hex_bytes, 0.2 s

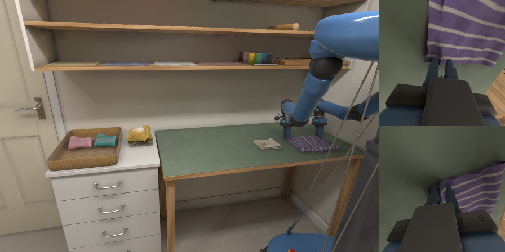R 932 594 1395, 6 96 -29, 13 -29 -95, 18. L 690 593 1362, 6 96 -29, 13 -29 -95, 18. Base. Camera 620, 1 36 93, 100 -2 0

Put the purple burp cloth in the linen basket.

7FC7EA7F888E7F37FECEC7FB7E77F886B806804CE2800800800
